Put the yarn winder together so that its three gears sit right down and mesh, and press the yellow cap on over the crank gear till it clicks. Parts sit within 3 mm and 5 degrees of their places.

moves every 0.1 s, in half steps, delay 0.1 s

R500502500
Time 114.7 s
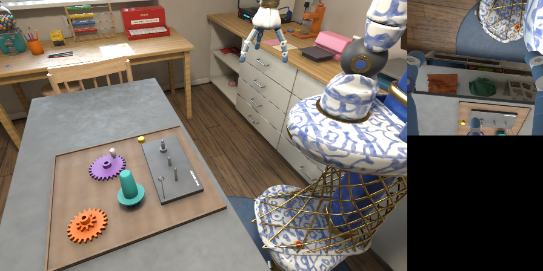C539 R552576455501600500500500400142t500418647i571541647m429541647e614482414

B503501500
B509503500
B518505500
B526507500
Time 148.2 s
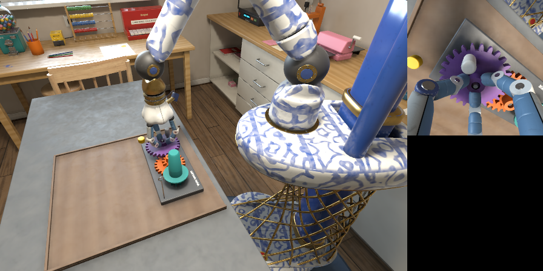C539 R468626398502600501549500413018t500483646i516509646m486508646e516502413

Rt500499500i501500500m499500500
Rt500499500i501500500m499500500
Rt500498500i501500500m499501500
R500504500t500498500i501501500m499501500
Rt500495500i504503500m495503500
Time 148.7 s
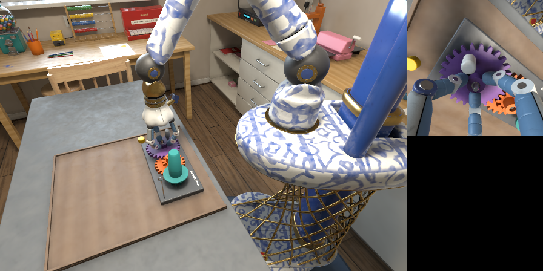C539 R468627398502600501550500413023t500480646i518510647m484509646e515502413

Rt500491500i507505500m491506500
Rt500493500i506504500m492505500
Rm495503500
hold
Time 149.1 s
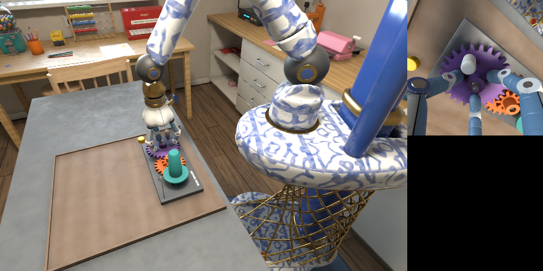C539 R468627398502600501550500413040t500472646i524514647m476514646e515503413

R500494500
R500482500
R496466501
R488452508
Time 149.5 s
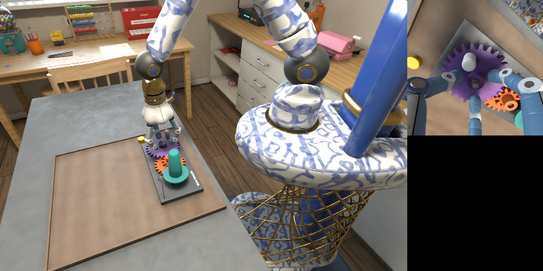C539 R468623398502600502550500413041t500472646i525514647m475514646e518500413

R478456517500496500500t500505500i495497500m504498500
R467472526500486500500
R455494534498476501500
R442514543500472503500t500502499i496498498m503498499
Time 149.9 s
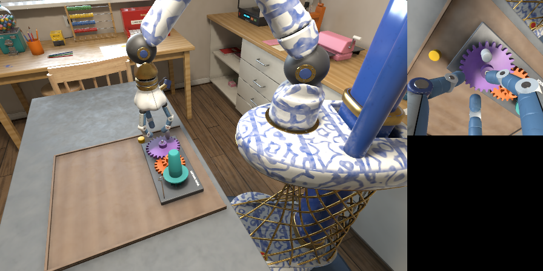C539 R462616402502600501556500417033t500476646i521512647m478513646e520499416

R437524547500470503500t500506498i492495496m508495497
R442528543500470503500t500500501i501500500m501499500
R455536534501476504500t500499501i502501501
R469546525
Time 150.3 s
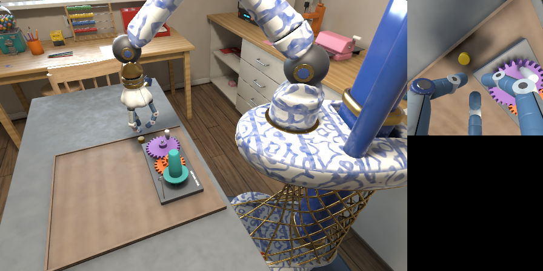C539 R449622412500600501574501433027t500478646i518510646m482510645e511510424

R482546516501498502500m498501501
R491538508
R498526501
R500512500
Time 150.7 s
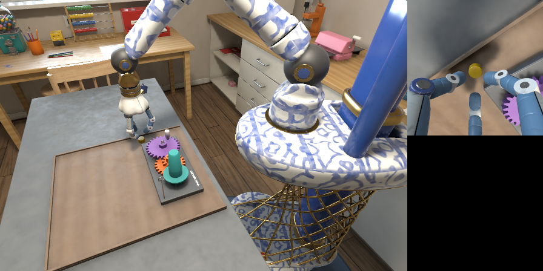C539 R446629415500600501575501433029t500477647i520511646m480511646e507514425

R500504500
hold
hold
R500514500500498500500
R501528502
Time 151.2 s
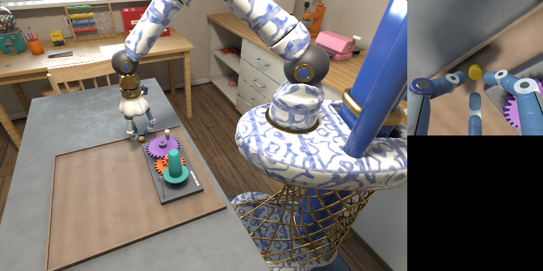C539 R446630415499600502575502433029t500477647i520511646m480511646e507515425

R501532502
R502528499t500503500i499499500m502499500
R502520499t500505500i497498500m504498500
R500512500t500505500
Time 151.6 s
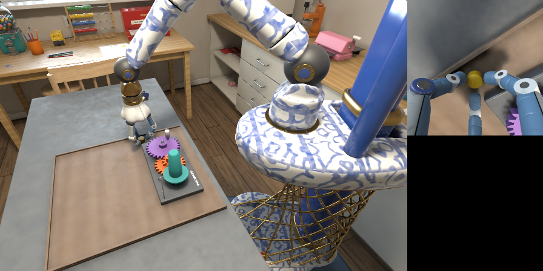C539 R446636415499600502575501434028t500479647i519511646m481511646e504518425

Rt500505500i496498500m504498500
Rt500499500i501501500m504498500
Rt500499500m504498500
Rm504497500
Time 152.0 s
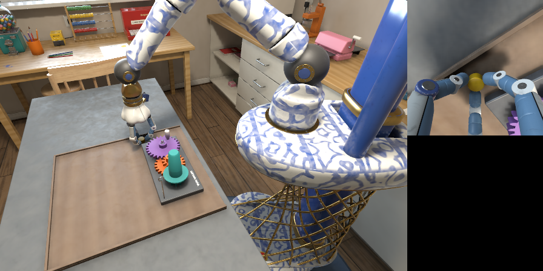C539 R446637415499600502575502434022t500481647i518511646m486508647e504519425

Rt500506498i494496498m506497497
Rt500515494i483490492m515491491
R500500500t500519491i477487487m520488486
R500486500t500519490i477486486m520488486
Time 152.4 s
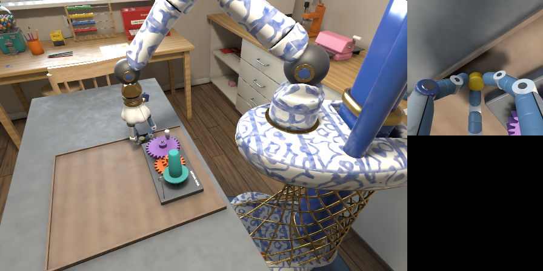C539 R446637415499600502575502434017t500483646i517511646m488506645e504519425

R503468497m520489486
R515448487m520490487
R530436474t500517491
R549438459t500518490i476484484m521490486
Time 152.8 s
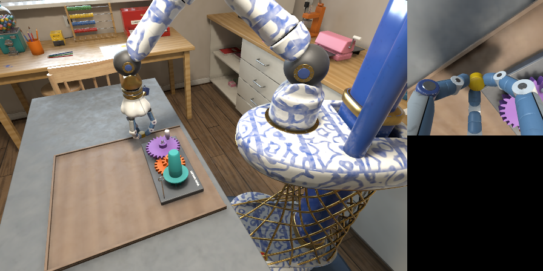C539 R449628413499600502575502434017t500484646i517511646m489506645e507514425

R563444450t500521488i473482481m524488483
R566452448502500499500t500523486i470481478m527487480
R563462450t500524486i469480477m528486479
R549486459
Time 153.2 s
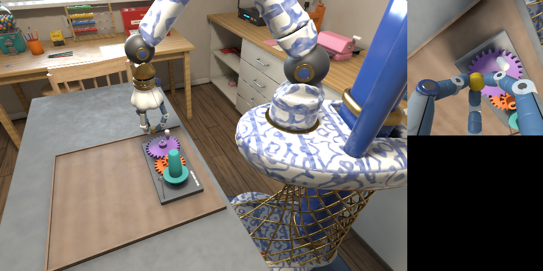C539 R462616402498600503575503434016t500484646i517511646m489506645e519501419

R534512473i469480476
R518528484t500521487i471481479m525488482
R508532493t500516491i477484485m519492488
R502522499
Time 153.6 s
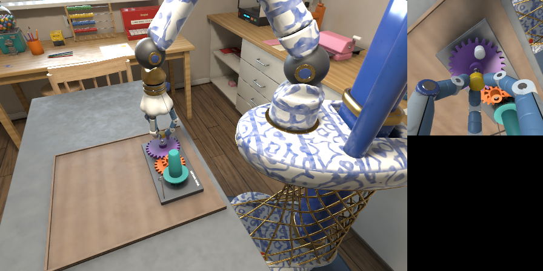C539 R468619397499600503575502434016t500484646i517511646m489506645e521498415

hold
Rt500517491m519492488
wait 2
R498506501502500499500
R498508501500500497500
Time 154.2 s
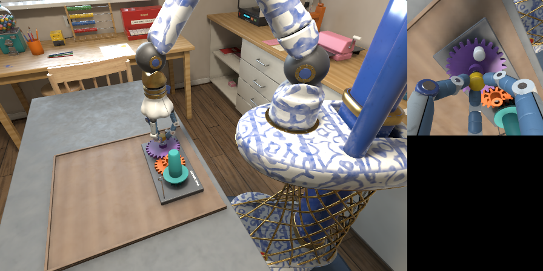C539 R468620397499600503575502434017t500484646i517511646m489506645e520499415

R497512500
R500516500
R500516500
R500514500i476484484m519493489
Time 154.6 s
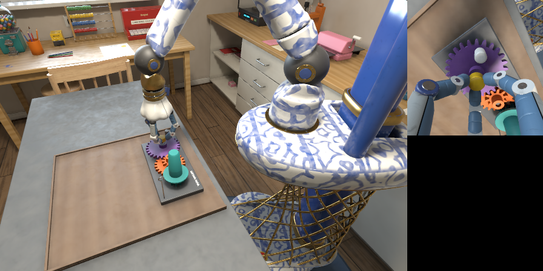C539 R468622397501600502575501434017t500484646i518511646m489506645e518501415

R500510500
hold
hold
Rt500513494i481488489m515495492
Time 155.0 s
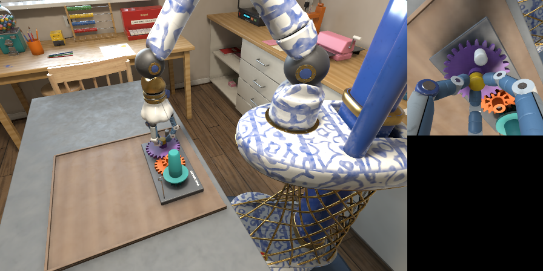C539 R468623397501600503575501434017t500484646i518511646m489507645e518501415

Rt500504498i493496497m505498498
Rt500499500i501500500m499500500
Rt500499500i501500500m499500500
Rt500498500i501501500m499501500
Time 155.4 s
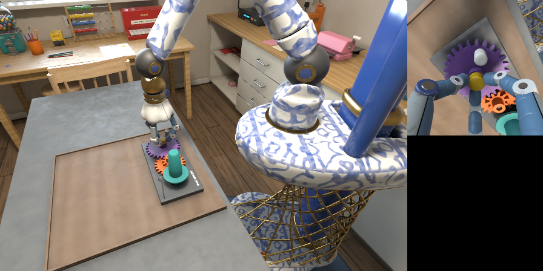C539 R468623397501600503575501434019t500482646i518511646m488507646e518501415

Rt500498500i502501500m499501500
Rt500494500i505502500m494504500
Rt500493500i506503500m490506500
Ri504502500
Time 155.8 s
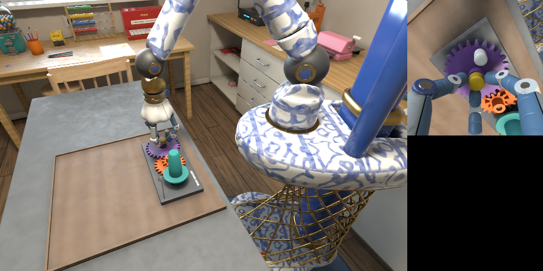C539 R468623397501600503575501434025t500479646i521513647m486508646e518501415

Ri501500500m494503501
R500500500t500503500i497498500m502499501
R503490503497500500500t500504500i496498500
R505482506496500501500t500504500i496498500m504497500
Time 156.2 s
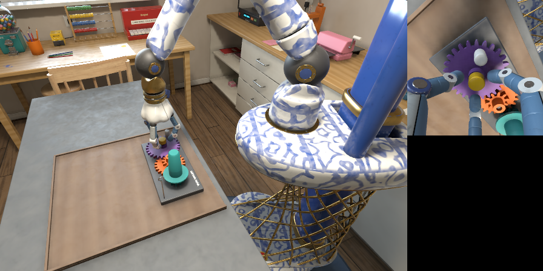C539 R468623397501600503575501434037t500474646i524514647m478513647e518501415

R504484505t500504500i496498500m505497500
R501490502t500504500i496497500m505497500
R498496501t500504500i496497500m505497500
Rt500504500i496497500m505497500
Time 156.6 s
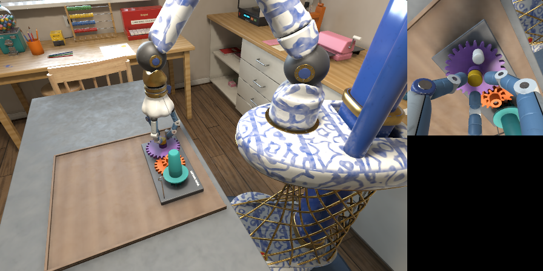C539 R469619398500600501575500434025t500480646i519511647m483510647e521499417

R500502500t500504501i495498500m505497500
Rt500504501i495498500m505497500
R500504500t500505500i495498500m505497500
R500508500t500506500i495497500m505497500
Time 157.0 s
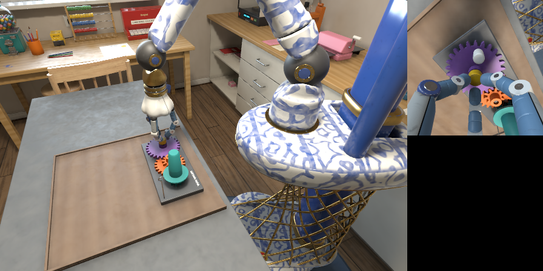C539 R469619398500600501575500434012t500485647i514508647m489506647e521499417

R500512500t500506500i495497500m505497500
R500516500t500505500i495497500m505497500
R500520500t500506500i499500500
R500526500t500507496i491495495m508496495
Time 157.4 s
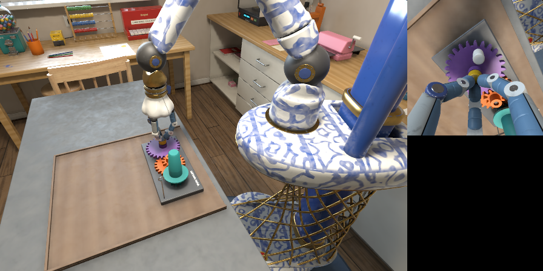C539 R469620398500600501575500434003t500491648i511506648m494503647e520499417

R500532500
R502536499
Rt500506497i492494496
hold
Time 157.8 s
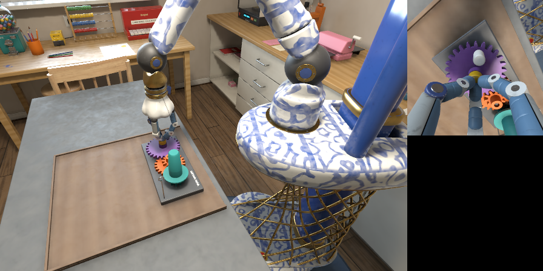C539 R469621398499600501575501434002t500491646i511507646m496503646e520500417

hold
R500520500t500504498i493495498m503498498
R500508500t500496500i500499500m495502500
R500500500t500488500i508503500m486507501
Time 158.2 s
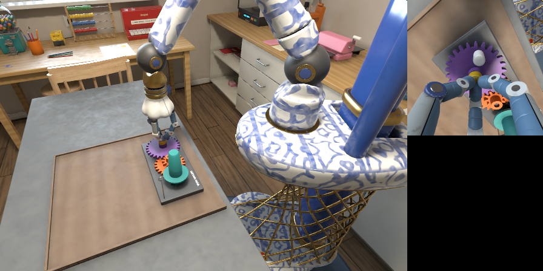C539 R469621398500600501575501434002t500491646i510507646m496503645e520500417

R499494498t500486500i511505500m484509501
Ri510505501
R500502500t500499501i502501501m497502501
R500512500t500500501i501500500m499501500
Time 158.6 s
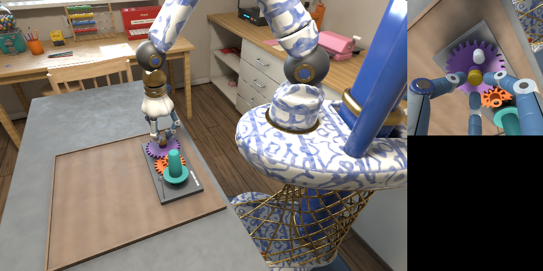C539 R468620398500600501575500434029t500478646i520511646m481511646e521499417

R500518500
R500518500t500499500
R500516500
hold
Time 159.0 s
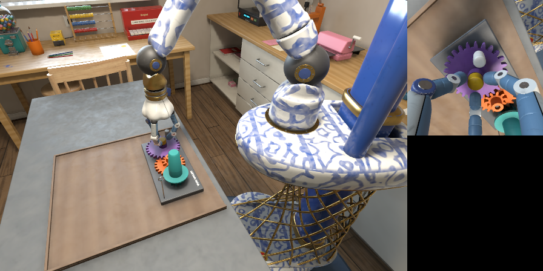C539 R468622398500600501575500434028t500478647i519511646m481511646e519500417

hold
Rt500504500i499499501m502499501
R500504500t500506500i497498501m504498501
Ri496498500m504497500
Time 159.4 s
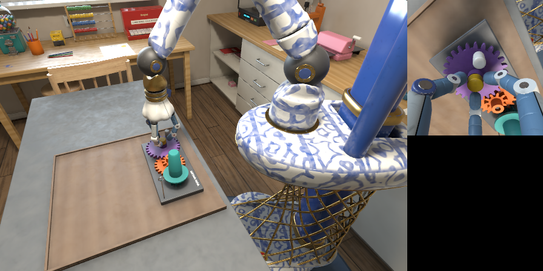C539 R468623398500600501575500434026t500480647i519511647m482511647e519501417

Rt500506500i495498500m505497500
Rt500501499i495497499m501499499
Rt500504498i496498498m505497498
Rt500505497i495497497m506496497
R500500500i496498498
R500498500
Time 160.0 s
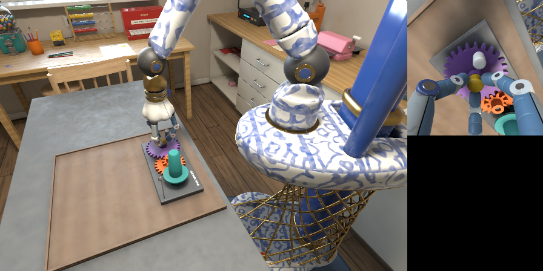C539 R468623398500600501575500434020t500482647i516509647m484509647e518501417

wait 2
Rt500502499i498499499m502498499
Rt500499500i499500500m499500500
R500490500i501500500
R500474500t500498500i502501500m499501500
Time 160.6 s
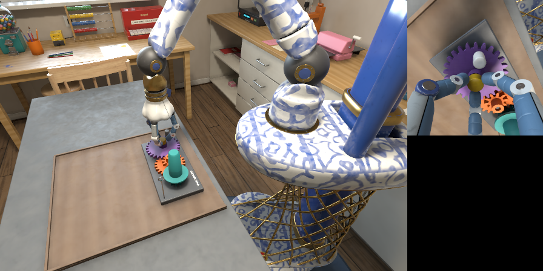C539 R468623398500600501575500434022t500482647i517510647m483510647e519501417

R502454499t500498500m498501500
R503438500t500498500
R511426501t500493500i506503500m494503500
R517420501t500488499i510506499m490506499
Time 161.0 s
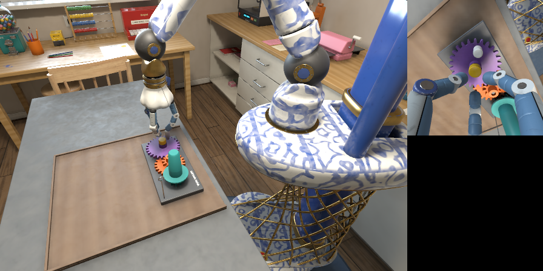C539 R469611398500600501575501434026t500479647i519510647m482510647e525496417

R521426500t500484499i514508499m487508499
R521436500t500488500m489507500
R517454501i506504500m493504500
R511472501
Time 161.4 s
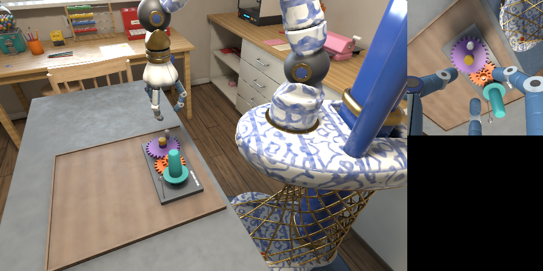C539 R474594398500600501575501434056t500463647i532518646m469518647e539489413

R504488502
hold
R500504500
hold
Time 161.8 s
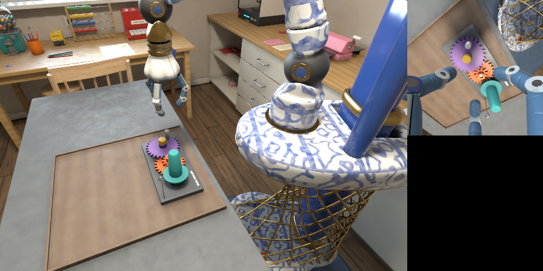C539 R475592398500600500575500434059t500462647i532519646m467519647e542487412

hold
hold
hold
hold
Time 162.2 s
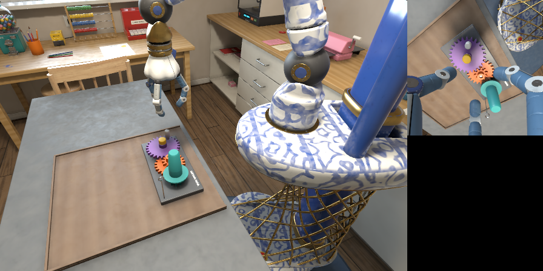C539 R475592398500600500575500434059t500462647i532519646m467519647e542487412

hold
hold
hold
hold
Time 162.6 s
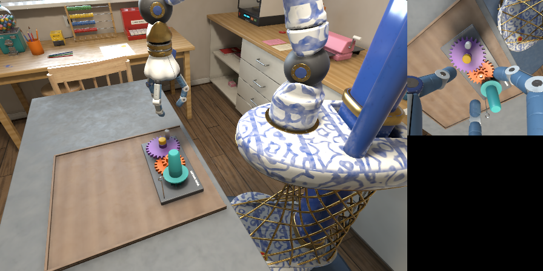C539 R475592398500600500575500434059t500462647i532519646m467519647e542487412

done
